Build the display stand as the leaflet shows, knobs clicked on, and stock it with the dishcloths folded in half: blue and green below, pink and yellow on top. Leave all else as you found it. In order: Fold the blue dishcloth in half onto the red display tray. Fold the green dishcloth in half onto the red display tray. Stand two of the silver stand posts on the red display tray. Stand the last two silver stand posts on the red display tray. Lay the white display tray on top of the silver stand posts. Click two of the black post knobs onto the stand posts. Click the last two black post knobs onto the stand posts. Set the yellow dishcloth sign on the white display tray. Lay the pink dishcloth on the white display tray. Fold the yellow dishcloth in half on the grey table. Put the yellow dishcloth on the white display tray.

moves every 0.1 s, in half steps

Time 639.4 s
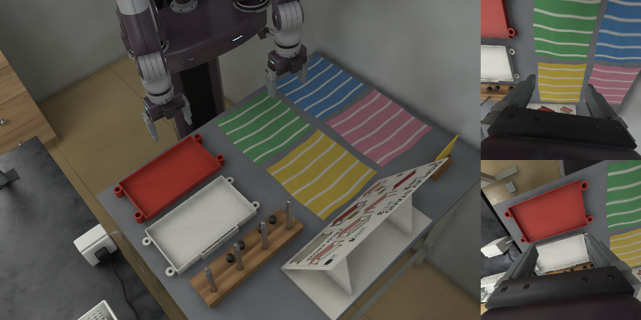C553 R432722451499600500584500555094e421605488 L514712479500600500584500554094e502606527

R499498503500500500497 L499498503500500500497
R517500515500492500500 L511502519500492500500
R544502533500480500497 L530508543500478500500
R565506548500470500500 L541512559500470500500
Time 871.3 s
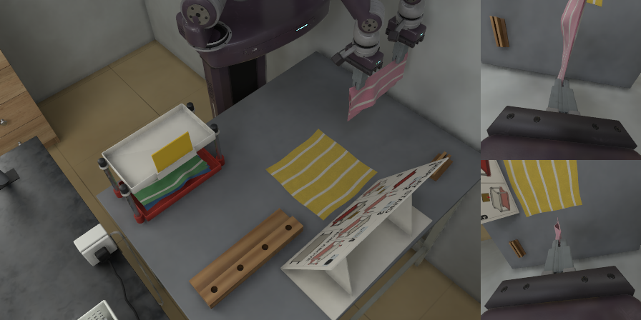C553 R565719483501600500436501577002e515611494 L598717510501600500436501577002e575597529

R449424511 L448424516
R448422512499498503500 L445422516501498502500
R450428513 L448426516
R467454508 L466454511
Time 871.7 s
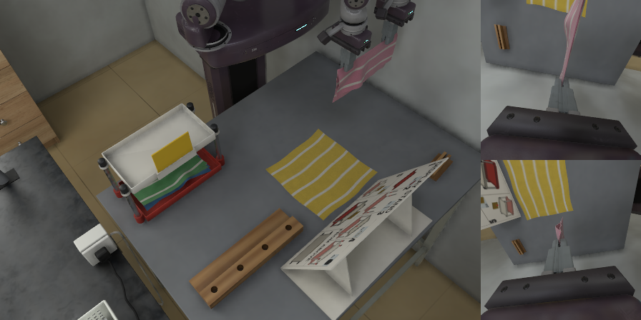C553 R555703485501600500436501577002e503598497 L588701513501600500435501576002e559586539

R485482503 L486482505
hold
L503500498
hold
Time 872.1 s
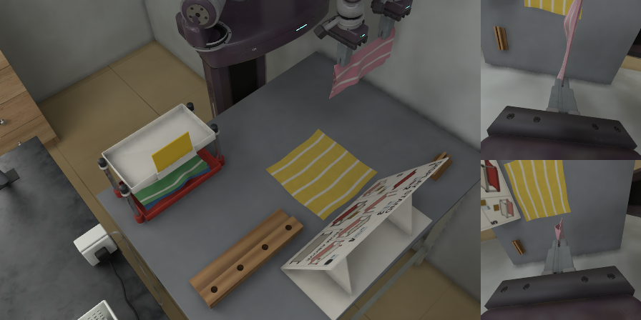C553 R553701486500600500436500577002e501597497 L586699514500600501436500576002e557585540

L498498501499500498500
hold
hold
hold
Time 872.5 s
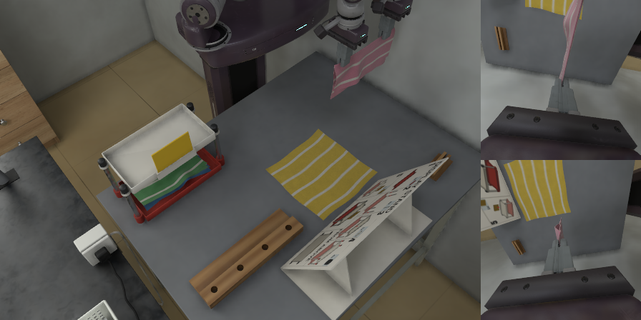C553 R553701486500600500436500576002e501597497 L586699514500600500436500576002e557585541

hold
hold
hold
hold
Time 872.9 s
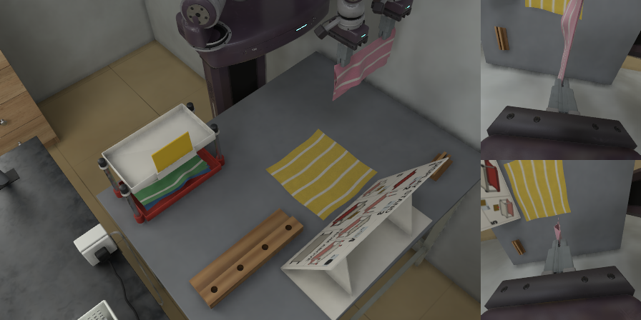C553 R553701486500600500436500577002e501597497 L586699514500600500436500576002e557585541

hold
hold
hold
hold
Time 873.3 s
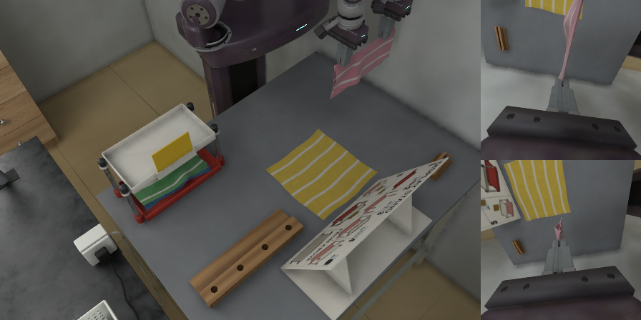C553 R553701486500600500436500576002e501597497 L586699514500600500436500576002e557585541

hold
hold
hold
hold
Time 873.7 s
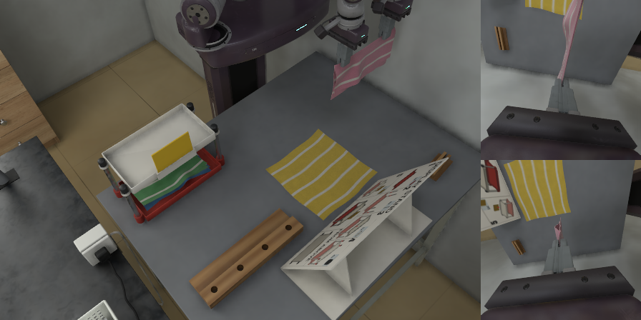C553 R553701486500600500436500576002e501597497 L586699514500600500436500576002e557585541

hold
hold
hold
hold
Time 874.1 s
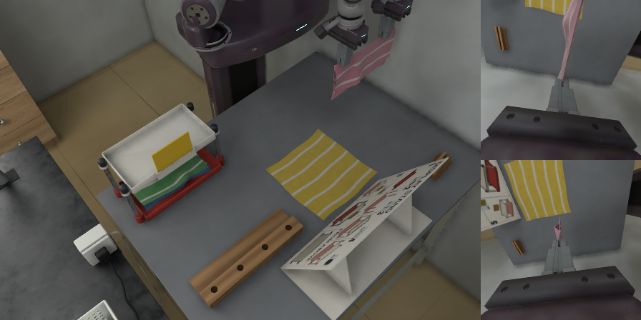C553 R553701486500600500436500576002e501597497 L586699514500600500436500576002e557585541

hold
hold
hold
hold
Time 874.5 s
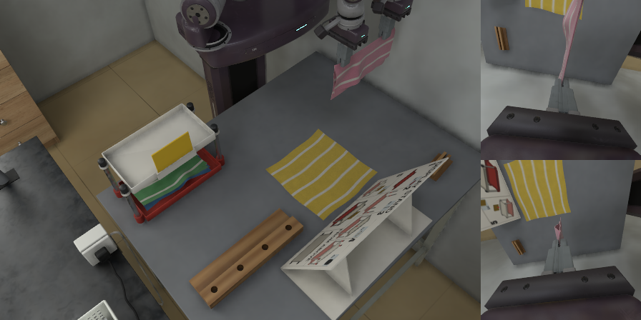C553 R553701486500600500436500576002e501597497 L586699514500600500436500576002e557585541

hold
B498497500
B493488500
B487477500
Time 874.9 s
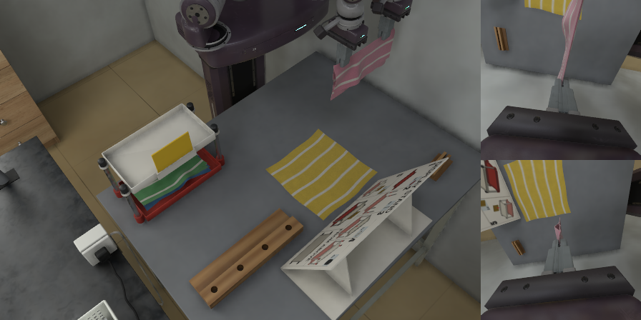C553 R552701486500600500436500576002e499597497 L585700514500600500436500576002e555585540

B481467499
B476459499
L490496500 B472451499
B470446499
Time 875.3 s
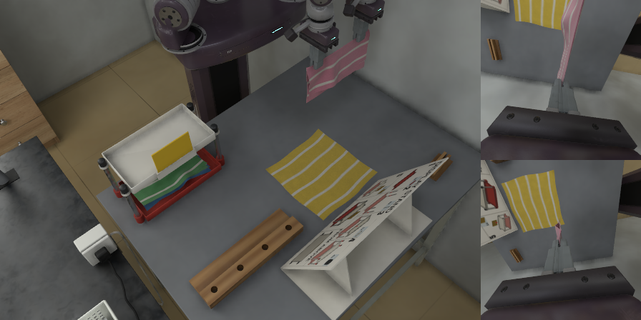C553 R532701485500600500436500577002e479597496 L564699512500600500436500577002e535585540

B468443499
B467443499
B468444500
B470448500
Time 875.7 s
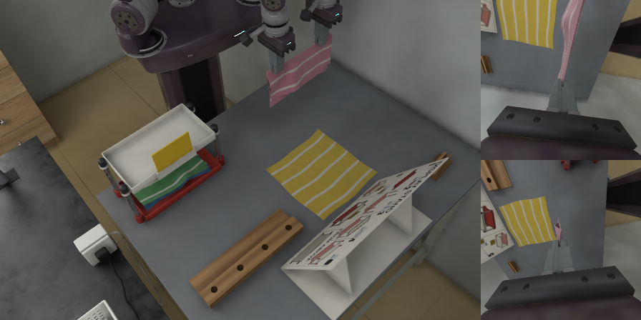C553 R504701483500600500436500577002e452597495 L537699510500600500436500577002e508585537

B473453499
B477461499
B483470499
B489480500
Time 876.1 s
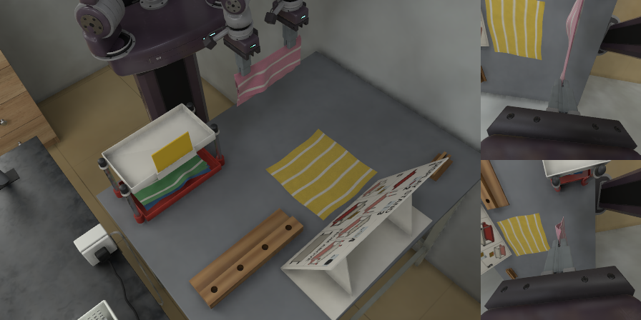C553 R483700482501600500436500577002e432597494 L516699509501600500436501577002e489585536

hold
hold
hold
hold
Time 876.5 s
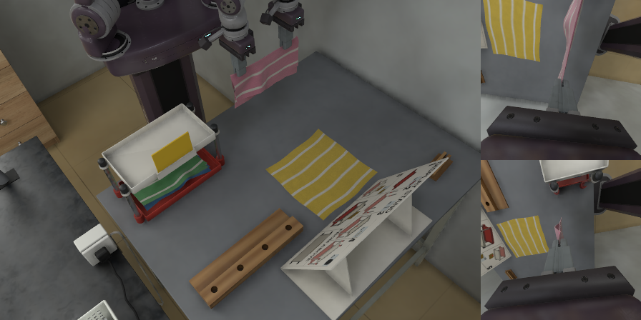C553 R482701482500600500436500577002e430597493 L515699509500600500436500577002e486585536

hold
hold
hold
hold
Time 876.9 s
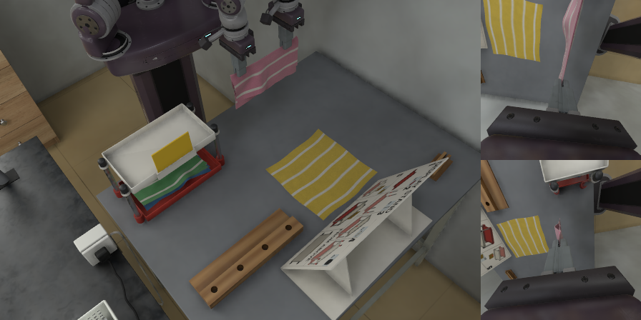C553 R482701482500600500436500577002e430597493 L515699509501600500436500577002e486585536

hold
hold
hold
hold
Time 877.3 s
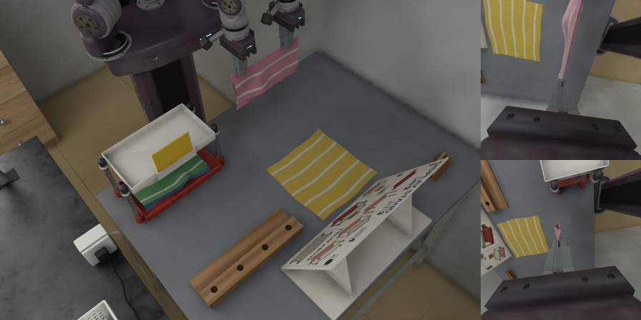C553 R482701482500600500436500577002e430597493 L515699509500600500436500577002e486585536

hold
hold
hold
hold
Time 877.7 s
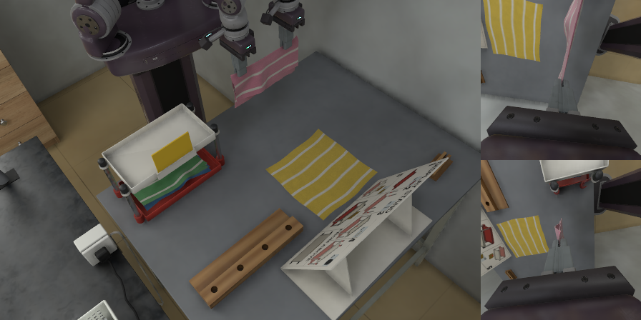C553 R482701482500600500436500577002e430597493 L515699509500600500436500577002e486585536

hold
hold
hold
hold
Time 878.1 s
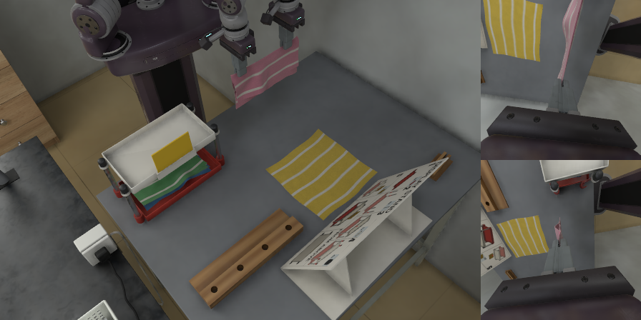C553 R482701482500600500436500577002e430597493 L515699509500600500436500577002e486585536

hold
hold
hold
hold
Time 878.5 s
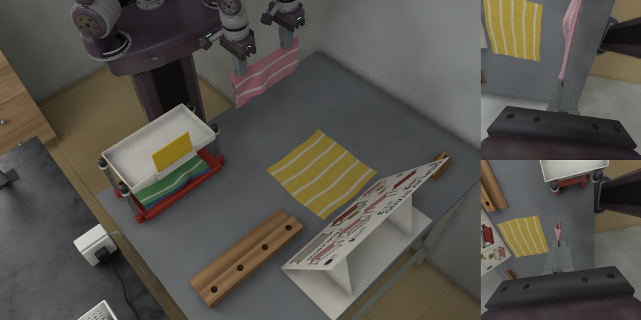C553 R482701482500600500436500577002e430597493 L515699509500600500436500577002e486585536

hold
hold
hold
hold
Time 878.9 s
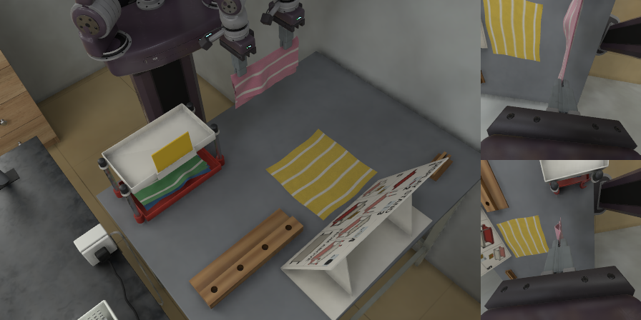C553 R482701482500600500436500577002e430597493 L515699509500600500436500577002e486585536

hold
hold
hold
R467498481 L467498481
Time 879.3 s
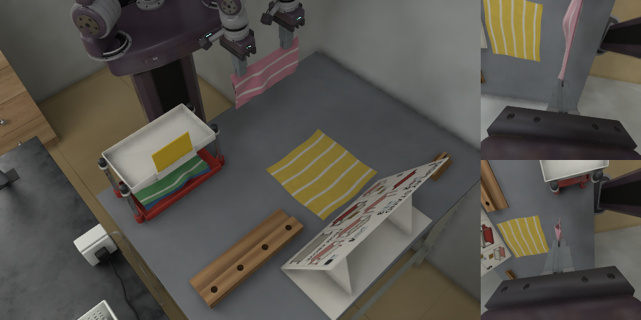C553 R482701482500600500436500577002e430597493 L515699509500600500436500577002e486585536

R438496460 L437496461
R423494449 L421494450
R420496448 L421496450
R425498452 L425498452
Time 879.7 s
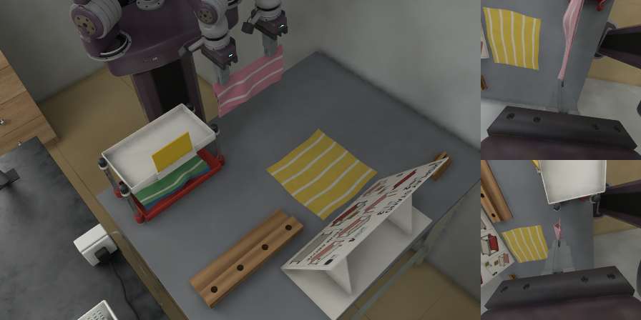C553 R468700472501600501436500577002e421593490 L501699500502600501436501577002e480584533

R431498453 L428498452
R433498452 L431498453
R433498452 L431498453
R434498451 L431498453499498503500
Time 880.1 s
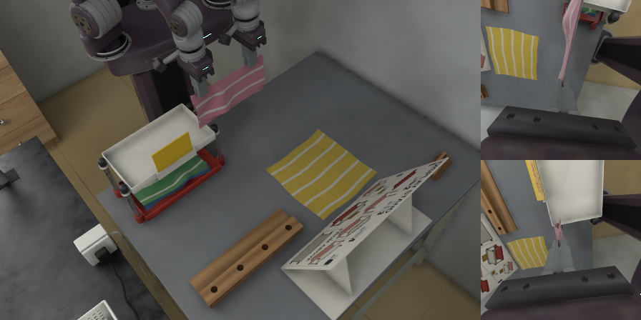C553 R454700462501600501436500577002e413591487 L487699489501600500436501577002e475585528

R433498452497498502500 L431498453
R434498453 L434500453
R437498454e481490484 L435500455e487506482
R439500454 L438500456e478512472
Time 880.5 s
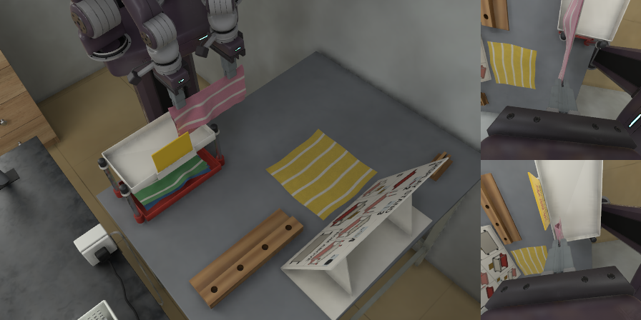C553 R440700452501600501435500576002e407589484 L473699479501600500435500576002e470587522

R441500453 L439500454e477512467
R441502453 L439502454e476514465
R442502455 L439504454e476518468
R444502454 L442504455e476520468
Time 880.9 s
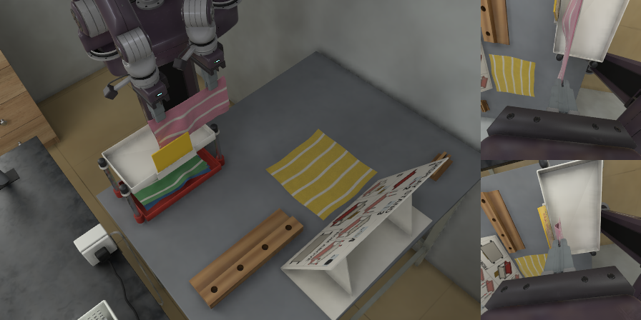C553 R427700442501600501435500576002e403589480 L460699469501600501435500576002e465591515

R444502454 L445504455e474520467
R447502454 L445504455e474520467
R449504455 L445504455e474524467
R449504455 L447506454e474526467
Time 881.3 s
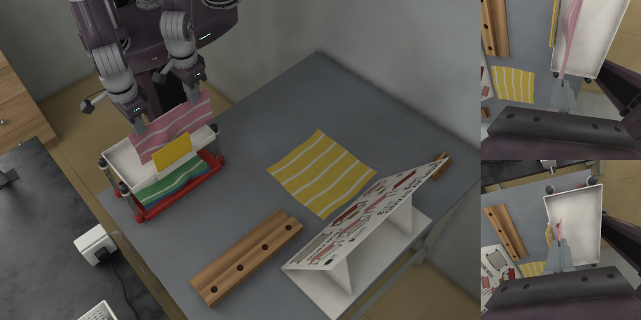C553 R416701431501600501435500576002e400590474 L449700459501600501435500576002e459595508

R453504460 L453506460e477526470
R470502474 L470504474e486516480
Le495506493
R501496502 L501498504
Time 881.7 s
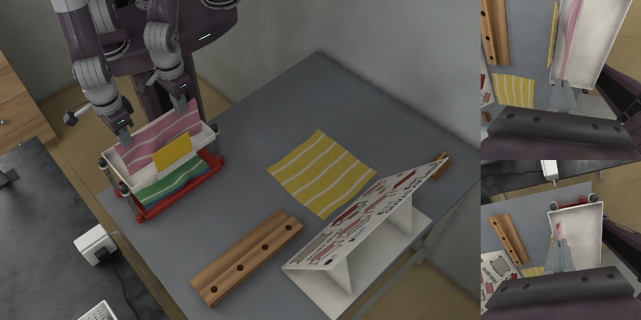C553 R409702425500600501435500576002e397592471 L442701453501600500435500576002e456599504

hold
hold
hold
R501500502
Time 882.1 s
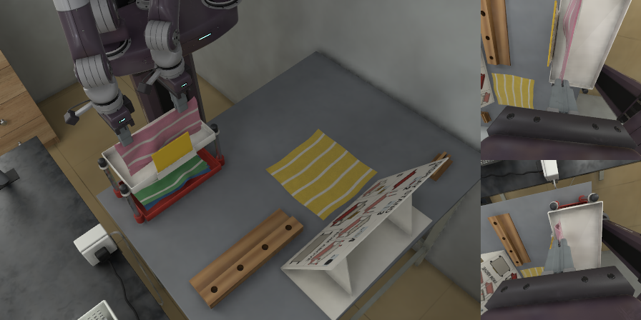C553 R409702425500600500435500576002e398592471 L442701453500600500435500576002e456599504

L502500503
hold
hold
hold
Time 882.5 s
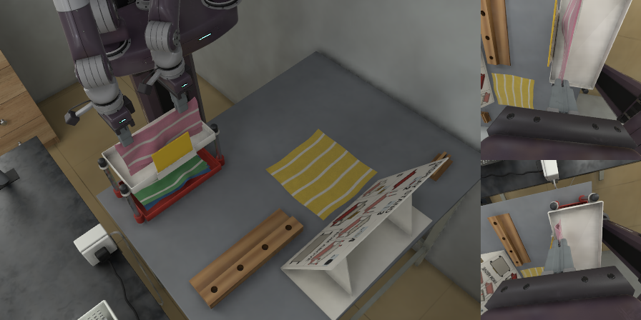C553 R409702426500600500435500576002e398592471 L442701453500600500435500576002e456599504

hold
hold
hold
hold
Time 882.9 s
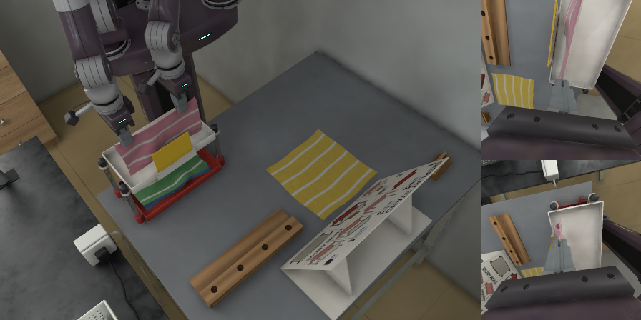C553 R409702425500600500435500576002e398592471 L442701453500600500435500576002e456599504

hold
hold
hold
R504510499 L504510499
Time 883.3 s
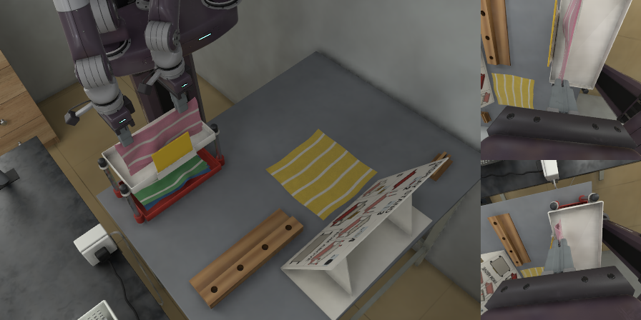C553 R409702425500600500435500576002e398592471 L442701453500600500435500576002e456599504

R508522494 L509524496
R508528494 L508530494
R505526497 L506526498
R501524502 L502524503
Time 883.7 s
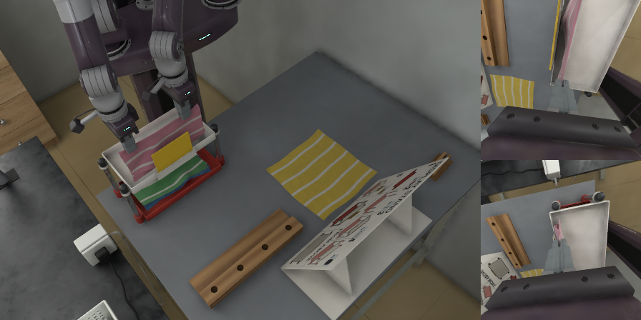C553 R411708424500600501435499576002e399595466 L443707452500600501435500576002e456602500

R497520507 L497522507
R495520511 L495522511
R495522511 L495522511
R490524514 L491524516
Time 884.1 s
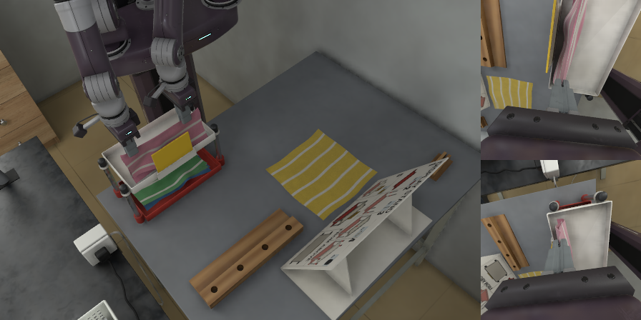C553 R410713425500600501435500576002e400597464 L443712453500600500435500576002e455605499

R485526517 L486526519
R481528525 L482528527
R479528529 L480528531
R478526528 L481526528
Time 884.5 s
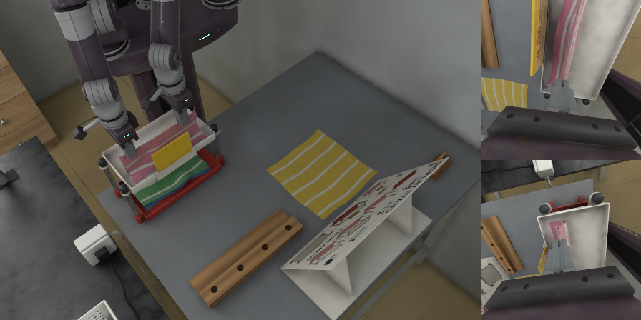C553 R406719430500600501435500576002e399600462 L439718457501600500435500576002e452607498

R479526526 L482526527
R483526524 L482526527
R483524521 L483526524
R482524523 L483524524
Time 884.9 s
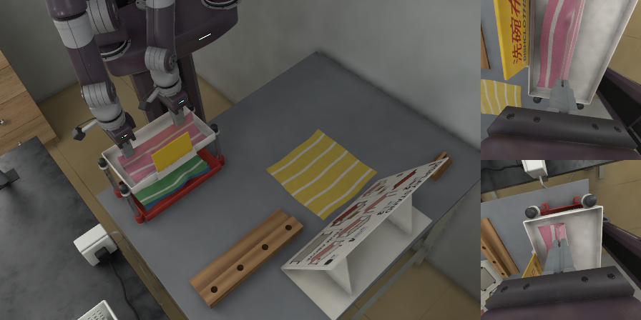C553 R402725434500600501435500576002e397602460 L435724462500600500435500576002e448609498

R482522523 L484524526
R482522523498502501500 L485522525
R482520523 L484520523
R484520523 L485520525
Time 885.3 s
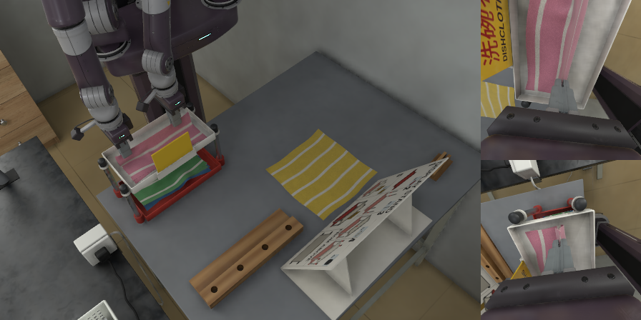C553 R398730439500600500436500577002e396605458 L431729466500600500435500576002e445612498

R485518520 L485520525
R483516521 L486518522
R484514519 L488516521
R491508511e496510501 L493508515
